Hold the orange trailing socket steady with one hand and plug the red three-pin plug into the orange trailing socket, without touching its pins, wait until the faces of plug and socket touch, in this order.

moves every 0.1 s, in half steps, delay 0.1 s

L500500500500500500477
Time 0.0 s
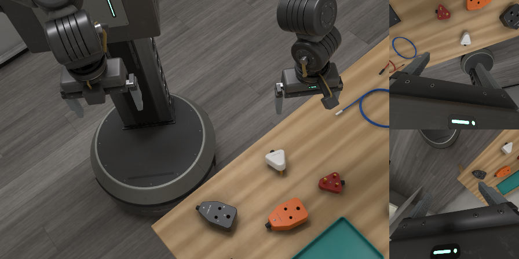C560 R436687375500600500600500509110e376608411 L538727396500600500400500491110e550632452

R501504502503504497500 L505510496494504502500
R503508503510510494500 L512526489487508506500
R505514503516518488500 L520542483478512509500
R508518503522522486500 L527552476473516508500
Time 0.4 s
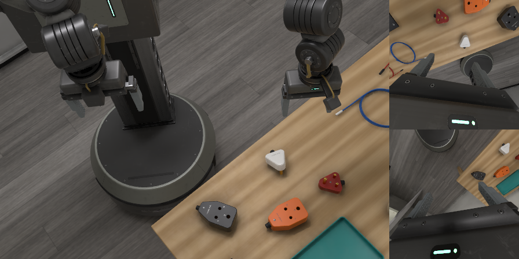C560 R436688376503600505600496504110e375609409 L539730394497600494400497495087e552636454

R510520505525524486500 L529558472468518509500
R510518505527524485500 L530558474468520509500
R509518508528524486500 L531558475465520509500
R508518506529524488500 L531558475466518506500e529618563
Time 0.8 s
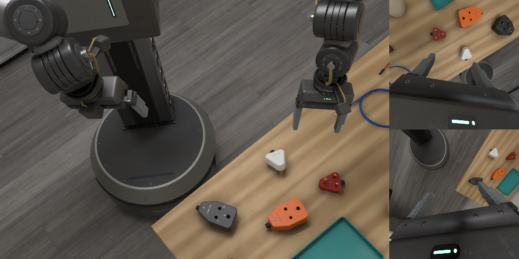C560 R438692377516596521598487485110e368616397 L546742389488595473401490511087e561653464

R508518506528524489500 L529558475466516506500e514588546
R508518503526522490500 L524554473467516505500e505544530
R507516505527520492500 L526550475469514504500
R507516505530520492500 L529552475466514503500
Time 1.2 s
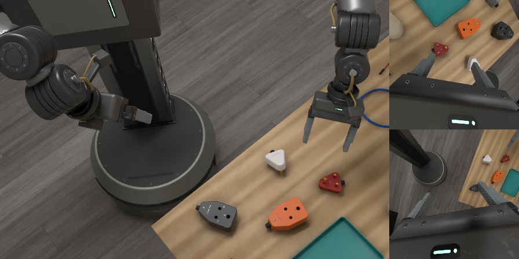C560 R440696378528589536593485465110e361626386 L552754383478585453404490526087e565672474

R507516505530520492500 L533554477464514502500
R510514505529518493500 L533550479466512501500
R508512503527516495500 L528544483469510501500
R505510503522512494500 L519534486476508500500
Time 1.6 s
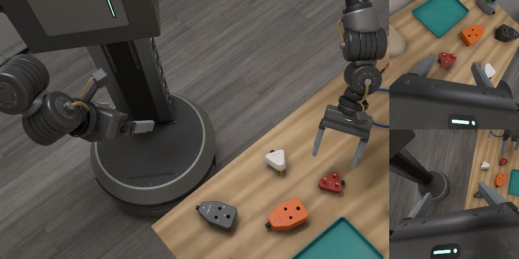C560 R442699379538578550586490450110e355638378 L558766378471571436407496537087e565679475

R501506502513508497500 L512520489484504500500
R498502501507504499500 L506510495492502499500
hold
hold
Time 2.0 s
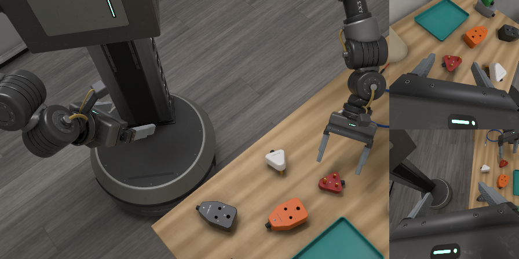C560 R442700379542573554583493445110e352645375 L560770377469564430409500540087e565687475

R501500502
hold
hold
L496518493
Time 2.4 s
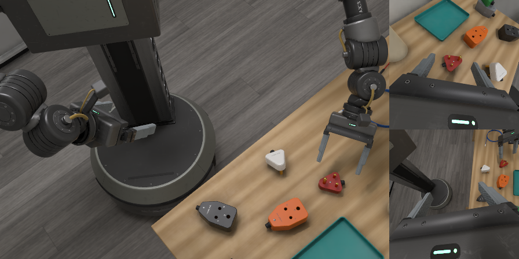C560 R443700379542573555583493445110e353645375 L560770377469564430409500540087e565687475

L491536484
L487552477
L488554474
L485550476
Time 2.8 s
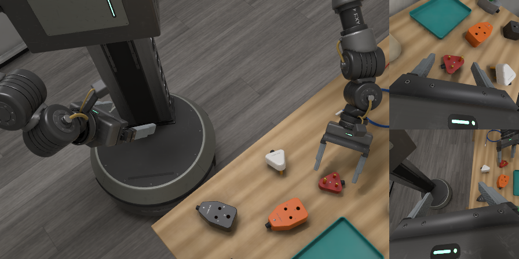C560 R443700379542573554583493445110e353645375 L559778373469564430409500540087e564696474

L487540482500502500500
L492526488
L496514493
L499508498
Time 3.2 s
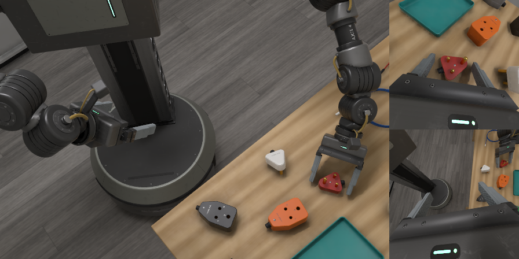C560 R443700379542573554583493445110e353645375 L556786369468564430409500541087e561707471

L500502500
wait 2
L499498498500500500460
L500498500500500500460
L500500500500500500460
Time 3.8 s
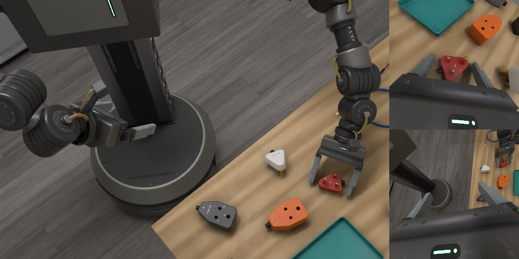C560 R443700379542573554583493445110e353645375 L556786369468564430409500541087e561708470

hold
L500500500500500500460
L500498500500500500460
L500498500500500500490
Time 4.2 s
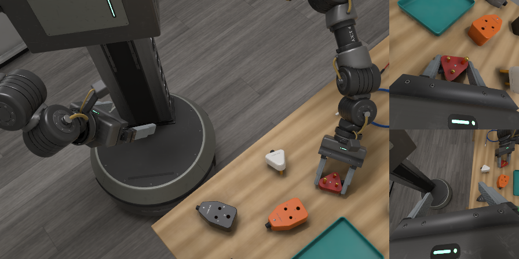C560 R443700379542573554583493445110e353645375 L556786369468564430409500541059e561708470

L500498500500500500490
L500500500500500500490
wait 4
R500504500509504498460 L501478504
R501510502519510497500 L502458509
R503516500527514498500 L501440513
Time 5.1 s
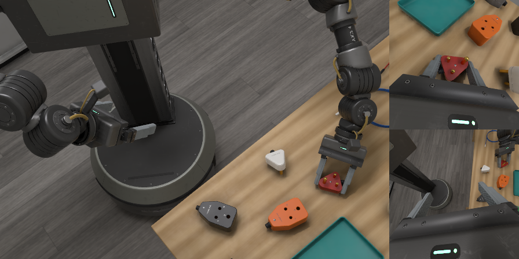C560 R443701379543571556582494444109e352646374 L557785369468564430409500541059e561707470

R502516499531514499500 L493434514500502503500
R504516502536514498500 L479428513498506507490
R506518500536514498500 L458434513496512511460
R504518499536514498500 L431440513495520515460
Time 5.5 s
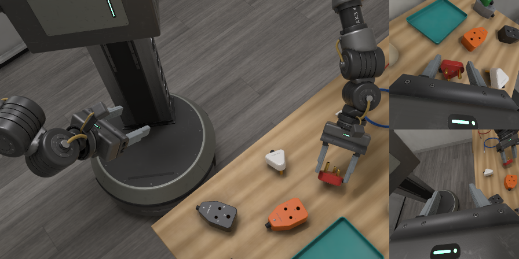C560 R444704379550557565576507436070e349659370 L555771372466563430410498543061e564694474

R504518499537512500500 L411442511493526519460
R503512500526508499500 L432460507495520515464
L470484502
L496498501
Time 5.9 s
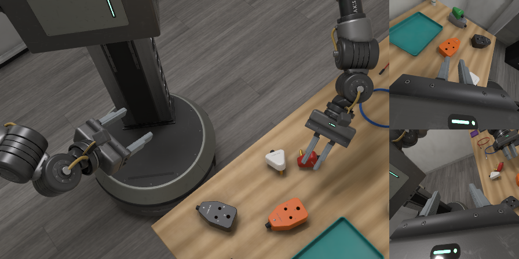C560 R444707379556540573571522433070e347673368 L540760374450556434417491555019e565686475

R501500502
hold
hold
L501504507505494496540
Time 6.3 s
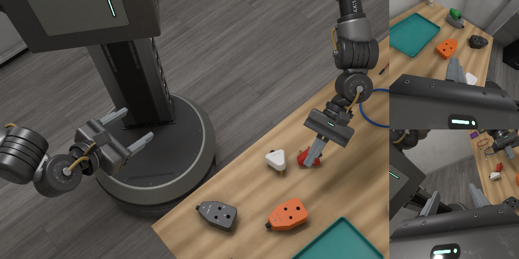C560 R445707379556540573571522433070e347673368 L540760374449556435418490556000e565687475

L505508517510486494540
L507512526515480492540
L508514530516476491540
L509516532516474488540
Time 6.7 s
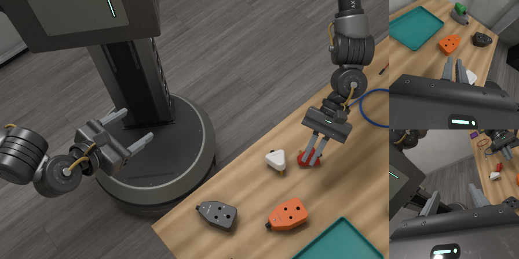C560 R445708379556540573571522433070e347673368 L541761377457562434413490548016e565681475

L509516532516472488540
L511516533515472490540
L510516536515472490500
L510516536514472488500
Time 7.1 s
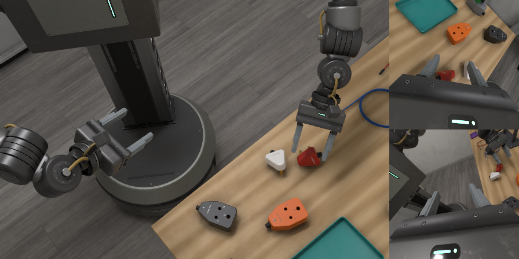C560 R445708379556540573571522433070e347673368 L543765384475572435404493528074e565672476

L509516535514472488500
L509514532512472489500
L508512527509476489500
L506510522506482492500
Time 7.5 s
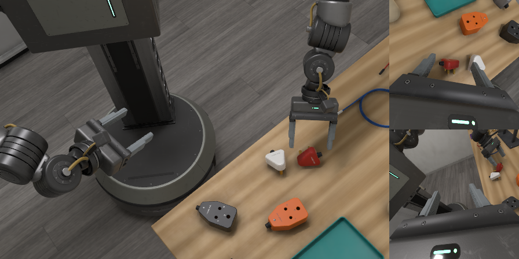C560 R445708379556540573571522433070e347673368 L545768392495579439400499507085e564668475

L503506516506488495500
L502504509
L501502504502496499500
hold
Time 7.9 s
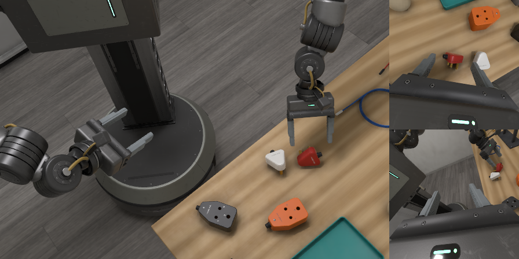C560 R445707379556540573571522433070e347673368 L546770395504582442400503498085e564668475

hold
hold
L499516493
L500536484
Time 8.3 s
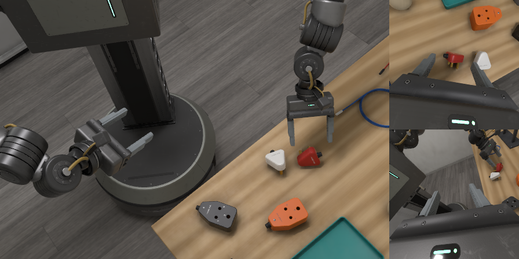C560 R445707379556540572571522433070e347673368 L546770395505582443400503496085e564668475

L501550480
L503552479
L501546480
L500538484
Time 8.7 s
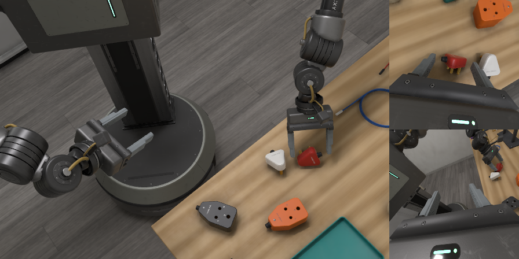C560 R445708379556540572571522433070e347673368 L546781391504582443400503496085e565682476

L499526490
L499514493
L500506497
hold
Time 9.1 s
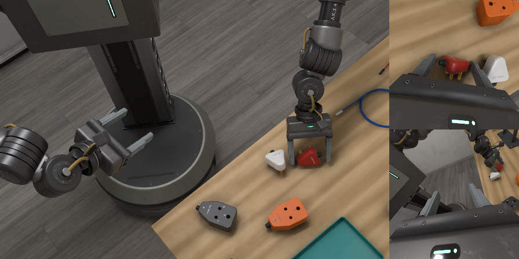C560 R445708379556540572571522433070e347673368 L546786389505582443400503496085e564691476

hold
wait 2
L500498500500500500494
hold
hold
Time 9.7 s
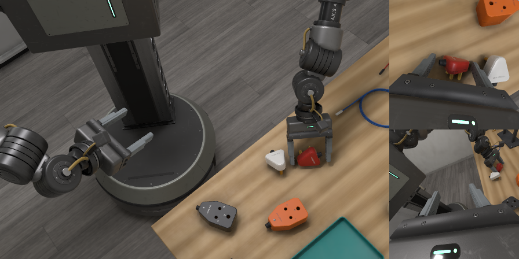C560 R445708379556540572571522433070e347673368 L546786389505582443400503496081e564691476

L500500500500500500494
hold
L500500500500500500494
hold
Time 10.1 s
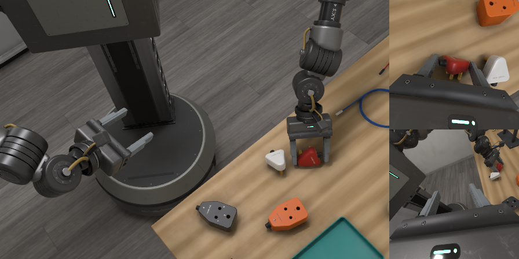C560 R445708379556540572571522433070e347673368 L546786389505582443400503496067e564691476

L499500498500500500494
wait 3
L500500500500500500494
hold
hold
R503502495497500497500 L498478504
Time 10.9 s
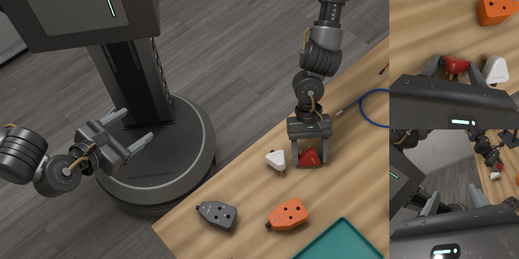C560 R445708379556540572571522433070e347673368 L546786389505582443400503496065e564692476

R508506491495500494500 L499456508
R509506489492498491500 L499440508
R509506489492498491500 L494434508501502502500
R511508485491500489500 L487436503504508502500
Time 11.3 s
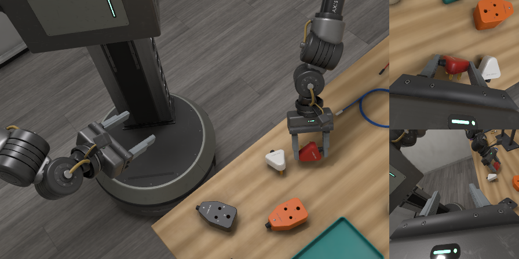C560 R446708378557540572572517433070e348673368 L546778390505582443400503496065e565683476

R514510482489500488500 L479446497507514502500
R515510481488498486500 L468460491511522504500
R514510480488498486500 L460470485514528507500
R517510480488500486500 L456478480515532508500
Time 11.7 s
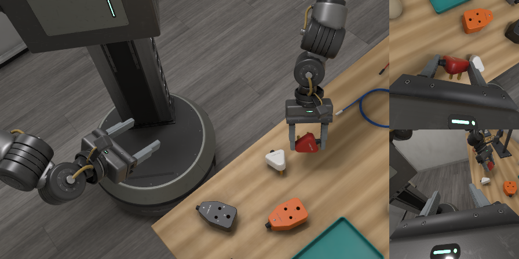C560 R449710374560540569574506433070e350673368 L542767390498585447400502506065e565674475

R517512480488500486500 L455480479514532509500
R515512481487498488500 L453478480514534509500
R514510480487498488500 L453478480511534509500
R517510480487500488500 L450478480512536511500
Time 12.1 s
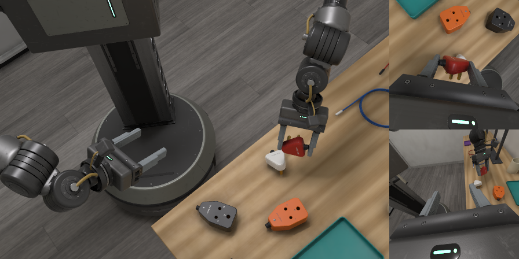C560 R452713370563540566574493433070e353674368 L532762385481589458405494529065e564691472

R515510481488500486500 L449478478511536512500e485546431
R514510480488498486500 L446478478509536513500e486520430
R513510478487498488500 L449476478506536513500e487504431
R515512481487500488500 L450476480506534513500e487496434
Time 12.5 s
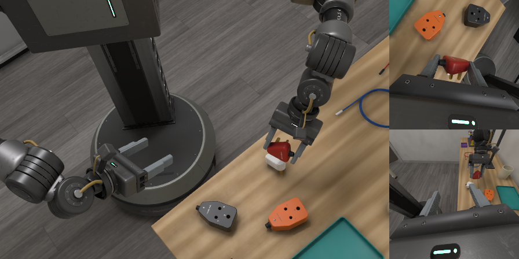C560 R456715366566540563574479436070e356675369 L522757381464589471416483552065e561702459

R517510483487500488500 L453476480505534514500e487488434
R515510481487498488500 L454476481505534514500e486482435
R514510480485498489500 L453474480505534517500e484474437
R517510480485500489500 L453474480503532519500e484468439
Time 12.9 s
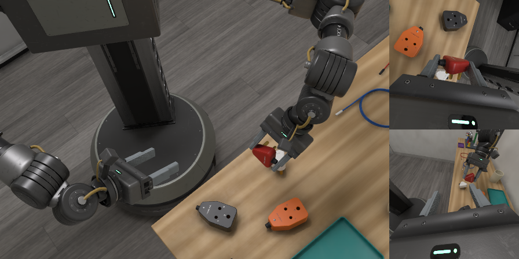C560 R459717361569540560572467439070e359677369 L512752377449585486435473571065e558699445

R517510480487500488500 L453474480500532518500e483468441
R514510480487498488500 L454474481500532518500e478470439
R514510480485498489500 L454474481502532520500e473468436
R515510481485500489500 L453474480500530521500e470468436
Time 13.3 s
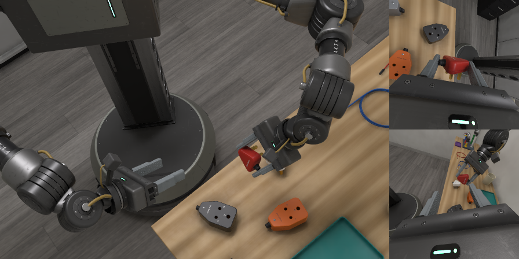C560 R463720357572540557569454444070e363678370 L502747373436577501458464583065e555693432

R517512483485500489500 L453474480499530523500e466468437
R518512487488498489500 L454474481499530523500e460468434
R519510491489498491500 L454472481500530524500e451464429
R519510494492500494500 L456472480498528525500e446460430
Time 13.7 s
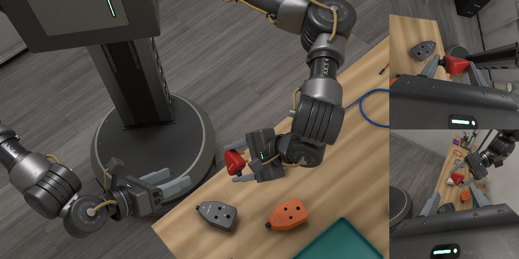C560 R466722353575540553566443450070e367681371 L492741368427566517485460590065e547686418

R519510497493500495500 L456472480497526527500e441458432
R516510500495500497500 L457474482497524524500e433458433
R515508502495500497500 L461476483499522523500e429456437
R514508507 L470482487497516518500
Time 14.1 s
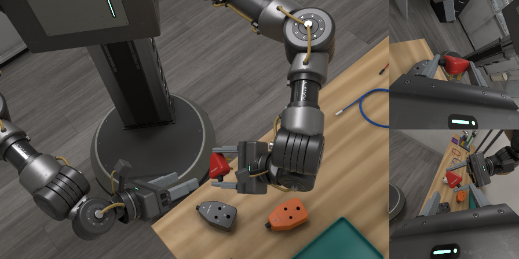C560 R470724352576540552564439454070e371683372 L483735364420552531510461591065e534677403

R512506508 L482486492498510513500
R511504509 L493494498498506507500
R509502508 L497498500500502503500
hold
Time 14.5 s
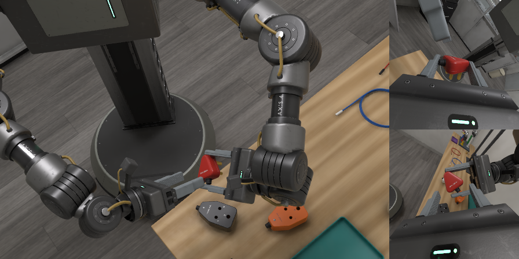C560 R473726354576540551563437454070e373684373 L479732362419544538522464590065e526672397

hold
R500500500
hold
hold
